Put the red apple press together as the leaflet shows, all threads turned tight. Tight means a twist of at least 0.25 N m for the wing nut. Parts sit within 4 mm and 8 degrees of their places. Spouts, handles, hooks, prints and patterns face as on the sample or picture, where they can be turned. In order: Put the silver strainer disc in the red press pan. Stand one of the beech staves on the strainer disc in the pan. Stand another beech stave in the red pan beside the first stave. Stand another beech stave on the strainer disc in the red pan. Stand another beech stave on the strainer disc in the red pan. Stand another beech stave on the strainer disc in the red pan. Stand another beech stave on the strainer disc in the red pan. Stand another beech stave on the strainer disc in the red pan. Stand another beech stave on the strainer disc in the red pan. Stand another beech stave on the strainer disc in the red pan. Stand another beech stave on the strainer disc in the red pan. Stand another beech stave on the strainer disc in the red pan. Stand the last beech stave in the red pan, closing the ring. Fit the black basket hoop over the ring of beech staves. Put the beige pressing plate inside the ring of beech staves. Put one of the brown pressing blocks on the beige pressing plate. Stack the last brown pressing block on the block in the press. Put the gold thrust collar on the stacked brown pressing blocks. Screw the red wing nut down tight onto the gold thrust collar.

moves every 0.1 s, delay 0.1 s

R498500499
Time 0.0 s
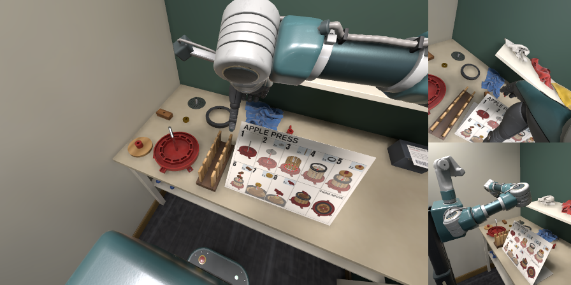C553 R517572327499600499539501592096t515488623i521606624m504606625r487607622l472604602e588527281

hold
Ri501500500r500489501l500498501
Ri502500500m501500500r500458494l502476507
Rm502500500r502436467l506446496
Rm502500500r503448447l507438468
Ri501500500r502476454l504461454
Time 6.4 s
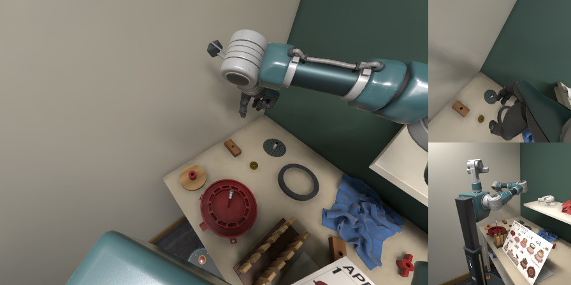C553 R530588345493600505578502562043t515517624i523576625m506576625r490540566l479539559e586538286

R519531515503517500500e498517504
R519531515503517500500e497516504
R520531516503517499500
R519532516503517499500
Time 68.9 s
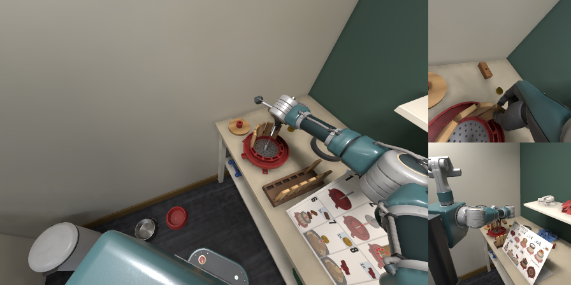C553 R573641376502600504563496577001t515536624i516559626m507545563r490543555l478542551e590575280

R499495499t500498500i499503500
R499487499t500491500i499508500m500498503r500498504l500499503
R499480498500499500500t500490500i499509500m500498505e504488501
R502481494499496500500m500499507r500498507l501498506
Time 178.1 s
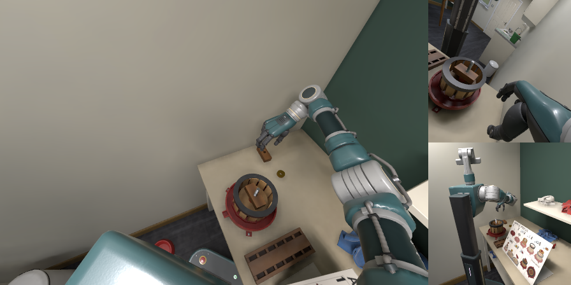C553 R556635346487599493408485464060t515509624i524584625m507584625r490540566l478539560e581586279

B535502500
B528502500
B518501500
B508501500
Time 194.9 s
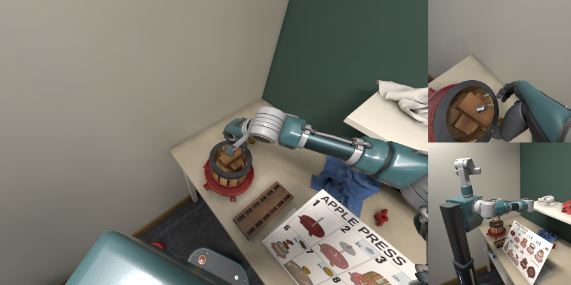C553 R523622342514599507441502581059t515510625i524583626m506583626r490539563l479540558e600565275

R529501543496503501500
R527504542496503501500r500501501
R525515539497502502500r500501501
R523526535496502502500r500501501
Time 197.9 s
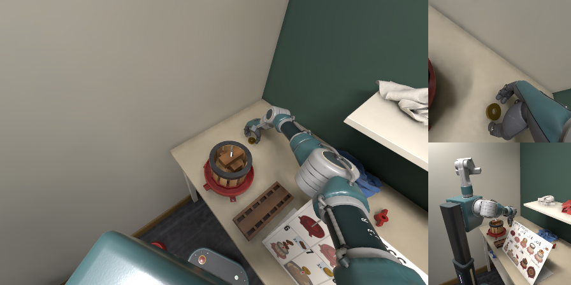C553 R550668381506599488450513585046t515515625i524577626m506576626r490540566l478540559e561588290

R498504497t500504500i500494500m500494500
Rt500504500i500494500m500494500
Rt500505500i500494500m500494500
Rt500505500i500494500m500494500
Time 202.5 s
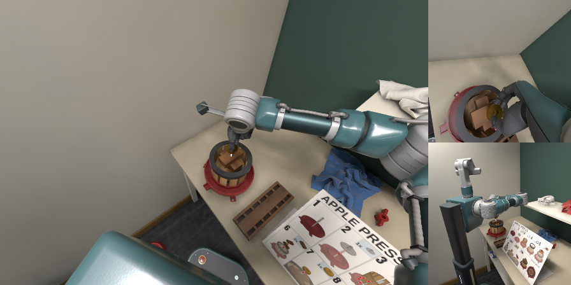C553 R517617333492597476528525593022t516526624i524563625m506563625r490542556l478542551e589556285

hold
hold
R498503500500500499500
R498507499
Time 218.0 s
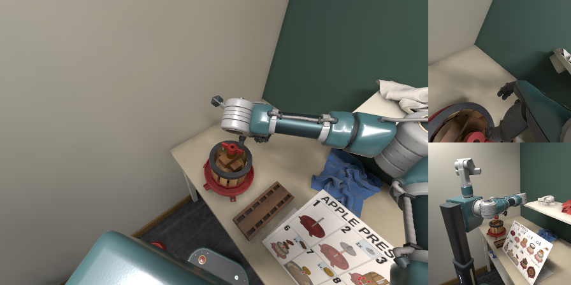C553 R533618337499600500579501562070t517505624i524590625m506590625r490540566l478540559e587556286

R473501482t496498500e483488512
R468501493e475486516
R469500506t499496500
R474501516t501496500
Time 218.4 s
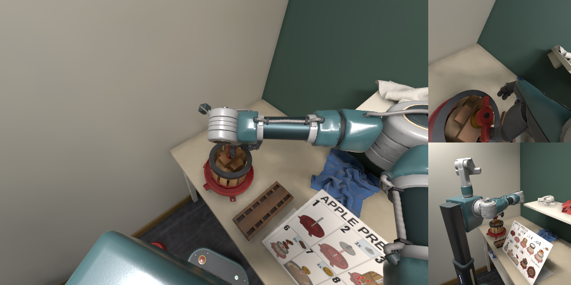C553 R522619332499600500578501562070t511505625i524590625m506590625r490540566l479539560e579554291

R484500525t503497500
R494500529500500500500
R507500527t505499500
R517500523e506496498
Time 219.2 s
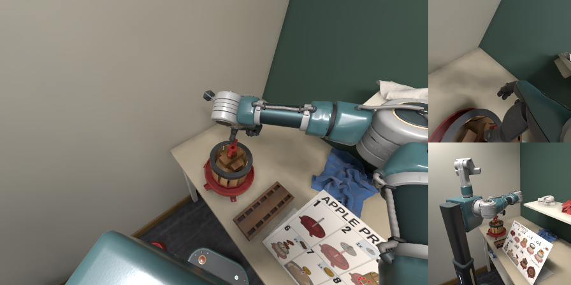C553 R530620345499600500578501562074t518501624i524590625m506590625r490540566l479539560e582553290

R511500472t498505500
R500500469t496503500e511499494
R487500472e499500501
R477500478t495499500e489501507
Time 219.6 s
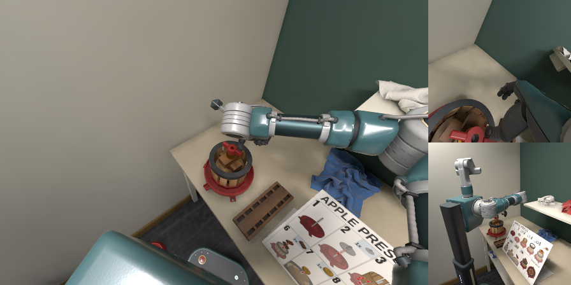C553 R532620335499600500579501562068t517507624i524590625m506590625r490540566l479539560e586554287

R469501489t497497500e481503512
R468501500t498496500
R472501513t500496500
R479501522t501496500
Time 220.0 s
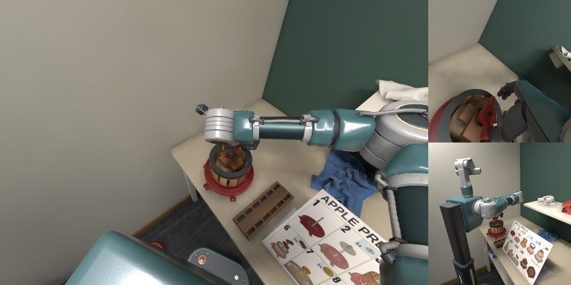C553 R520620333499600500578501562070t512505624i524590625m506590625r490540566l479539560e577554292

R490500528t502496500
R502500529t503498500
R515500525t504500500
R523500517e512495495
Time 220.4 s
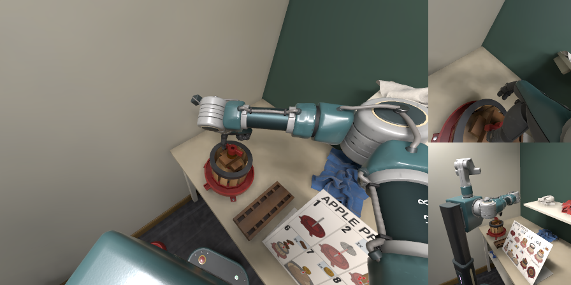C553 R519620343499600499578501562075t513500624i524590625m506590625r490540566l479539560e574555294

R529500506t503503501
R529500495t502504501
R524500482t501505501
R516500474t499505500
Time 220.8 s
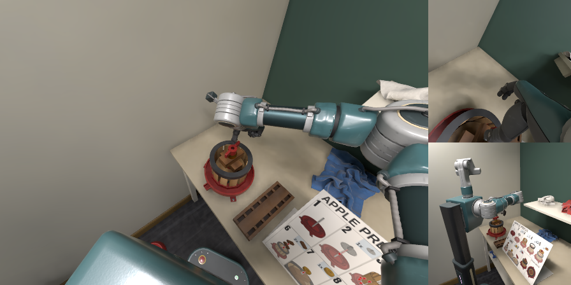C553 R530620345499600500578501562074t518501624i524590625m506590625r490540566l479539560e581553290

R504500470t497504500
R492501470t496502500
R480501476t495500500e492502505
R472501484t496498500e482500511
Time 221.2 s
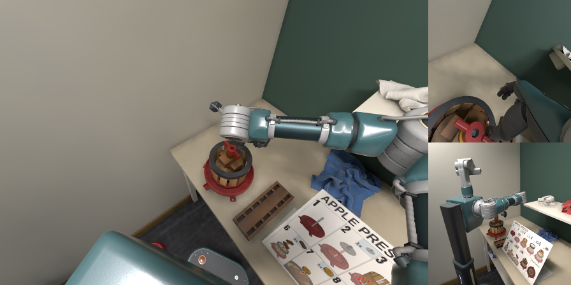C553 R529620332499600500579501562067t516508625i524590625m506590625r490540566l479539560e585554288

R468501496
R469501508t499495499
R477500519
R486500526t501496499
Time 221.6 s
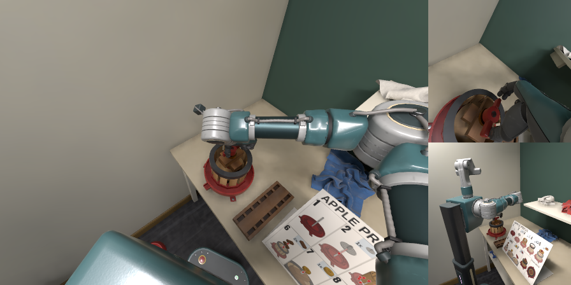C553 R519621335499600500578501562071t512504624i524590625m506590625r490540566l479539560e576555293

R499500529t503497500
R510500528
R521500520t504501501
R527500511t503503501e517494493
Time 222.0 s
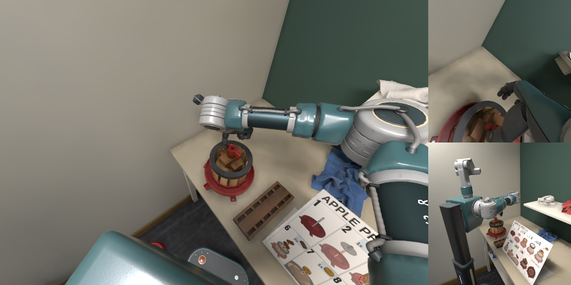C553 R520621345499600499578501562076t513499624i524590625m506590625r490540566l479539560e574555294

R529500498t502504501
R527500487t501505500
R519500476t499505500
R509500471t498505500
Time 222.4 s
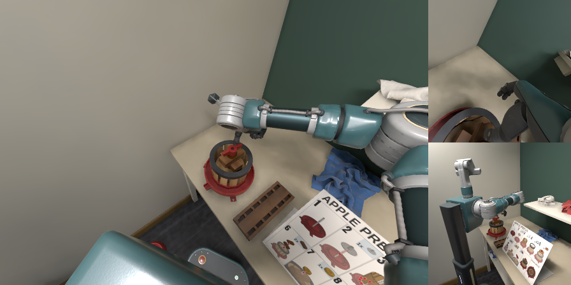C553 R532621342499600500578501562072t519503624i524590625m506590625r490540566l479539560e584553288

R495500470t497503500
R484501473t496501500
R474501481t496498500e485503509
R469501491t497496500e478501513
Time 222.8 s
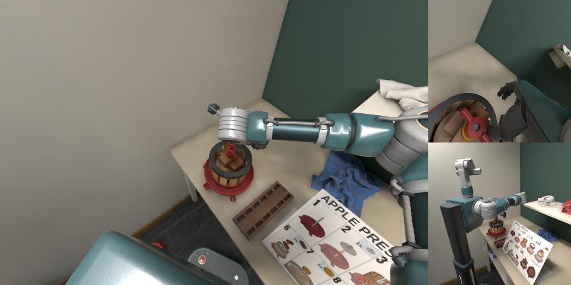C553 R529621332499600500578501562067t516508625i524590625m506590625r490540566l479539560e586554287

R470501503t498495500
R475501511t500495500
R484500515
R492499513t502497499
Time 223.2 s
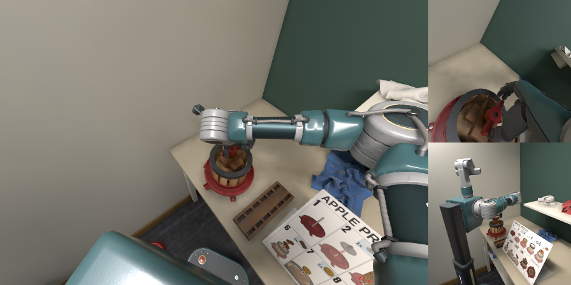C553 R519622334499600500578501562071t512504625i524590625m506590625r490540566l479539560e577555292

R497499508t503498499
R499499503t504499500
hold
Rt504501501
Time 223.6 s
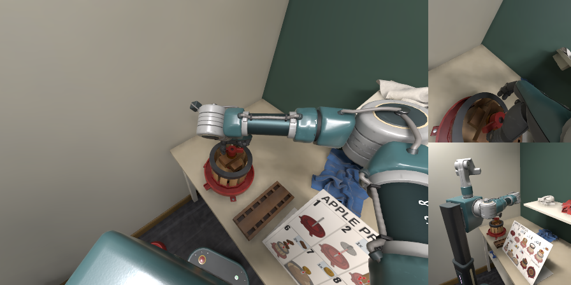C553 R518622337499600500578501562074t513501624i524590625m506590625r490540566l479539560e574556293

Rt504502500
R499500501t504503500
R499500507
R500500513t502503500
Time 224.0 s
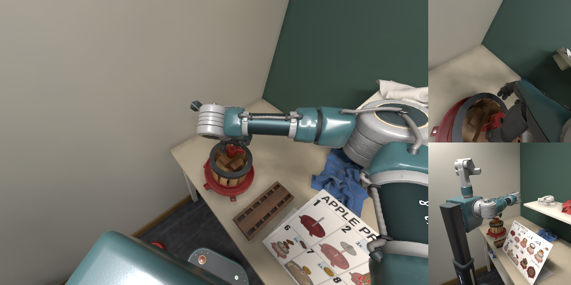C553 R518622337499600500578501562073t516502624i524590625m506590625r490540566l479539560e575556293

R502500516t502503501
R504500514
R506499510t502504501
R507499508t502506501
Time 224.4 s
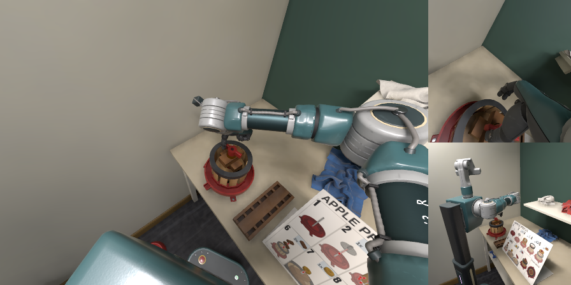C553 R520622343499600499578501562077t515498624i524590625m506590625r490540566l479539560e574556294

Rt502509501
R503500503t502511501
Rt503514501
Rt503515501
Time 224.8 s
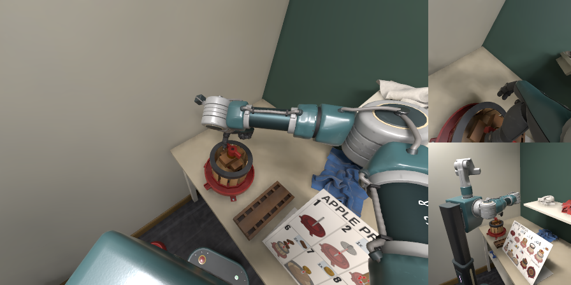C553 R520622345499600499578501563079t514496624i524590625m506590625r490540566l479539560e575556294

R502499501t503512502i500505500m500505500
R499499498t503505502i500510500m500510500
R496499494t503499501i500511500m500515500e498496501
R493498490t503497501i500508500m500512500
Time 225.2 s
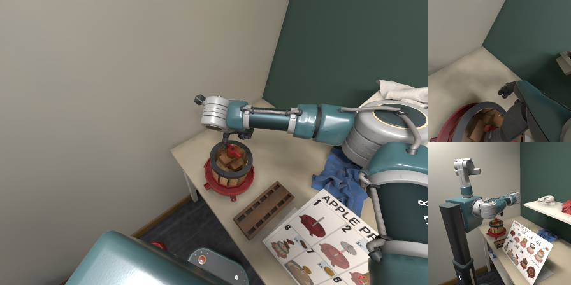C553 R520622344499600500578501562087t516497625i524599625m506599625r490540566l479539560e574555294

R493494489t502494499i500506499
R494486491t499493498i500504499
R496478494t498494498
R495475489
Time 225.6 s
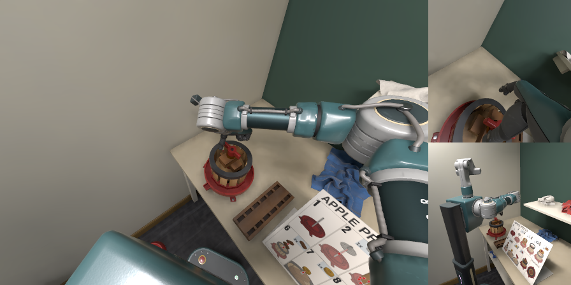C553 R518617340499600500578501562096t517490623i524606624m507606625r490540566l479539560e574553294

R491475480e498479500
R486475466e493464500
R482474457e489448498
R481475452e485452497
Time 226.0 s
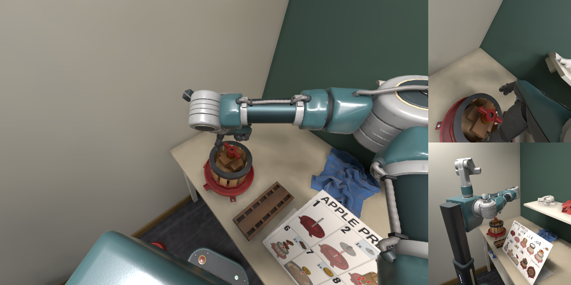C553 R514608330499600500578500562096t516488623i524606624m507606625r490540566l479539560e573545293

R481476454e483455495
R485480463e485466495
R489485474e488474495
R494493485e494486497
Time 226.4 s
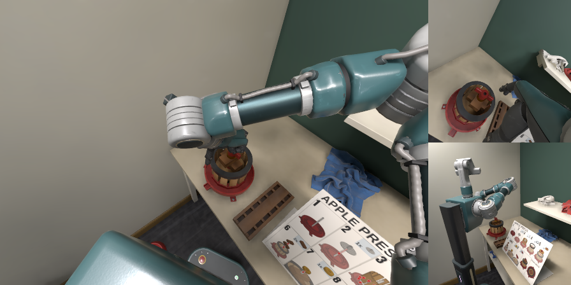C553 R508598313500600500578500562096t516488623i524606624m506606625r490540566l479539560e566524292

R497498494
hold
hold
hold
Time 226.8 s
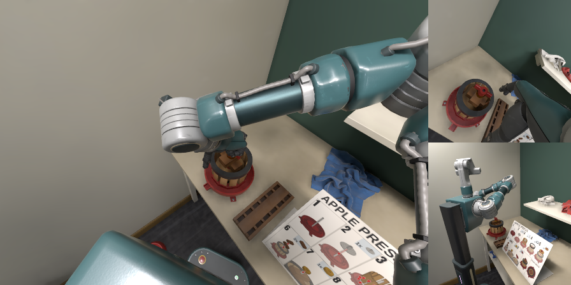C553 R507598312500600500578501562096t516488623i524606624m506606625r490540566l479539560e565523291

hold
hold
hold
hold
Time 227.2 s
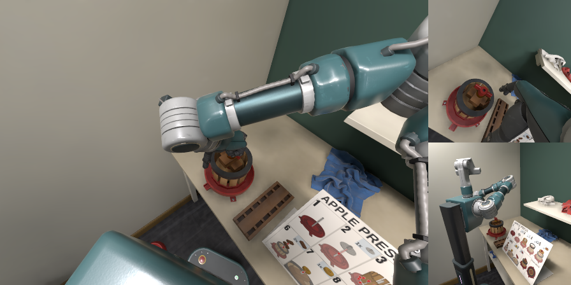C553 R507598312500600499578501562096t516488623i524606624m506606625r490540566l479539560e565523291

hold
hold
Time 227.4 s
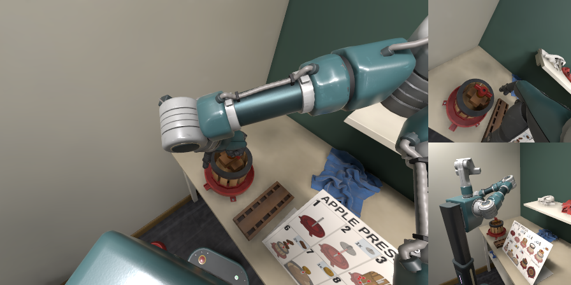C553 R507598312500600499578501562096t516488623i524606624m506606625r490540566l479539560e565523291

hold
hold
hold
hold
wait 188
done
